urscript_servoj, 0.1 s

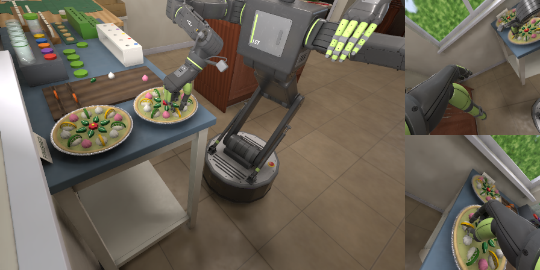R joints 97 11 -98 82 58 -82 90, 588 -7 915, 5 0 -100, 96 -26 5, 4, tips 15 33 124, 16 61 125, 6 43 73, -10 40 66, -21 39 59. L joints 116 77 -54 128 104 -111 53, 297 308 1145, 0 0 -100, -100 0 0, 96, tips 15 12 123, 21 -106 124, 4 -106 125, -13 -107 122, -28 -104 102. Torso joints 338. Base. Camera 981 431 1339, -57 -46 -68, -68 72 8
servoj([1.6941, 0.1972, -1.7104, 1.4276, 1.0104, -1.4303, 1.5690]) # right
rq_move(245) # right
set_thumb([0.015, 0.033, 0.124]) # right
set_index([0.016, 0.061, 0.125]) # right
set_middle([0.006, 0.043, 0.073]) # right
set_ring([-0.010, 0.040, 0.066]) # right
set_little([-0.021, 0.039, 0.059]) # right
servoj([2.0166, 1.3394, -0.9358, 2.2265, 1.8131, -1.9457, 0.9185]) # left
rq_move(0) # left
set_thumb([0.015, 0.012, 0.123]) # left
set_index([0.021, -0.106, 0.124]) # left
set_middle([0.004, -0.106, 0.125]) # left
set_ring([-0.013, -0.107, 0.122]) # left
set_little([-0.028, -0.104, 0.102]) # left
set_torso([0.338])
set_base([0.000, 0.000, 0.0000])

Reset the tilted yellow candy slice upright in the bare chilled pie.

servoj([1.6974, 0.1960, -1.7072, 1.4253, 1.0136, -1.4331, 1.5654]) # right
rq_move(243) # right
set_index([0.015, 0.061, 0.125]) # right
set_middle([0.006, 0.043, 0.074]) # right
set_base([0.000, 0.000, 0.0001])
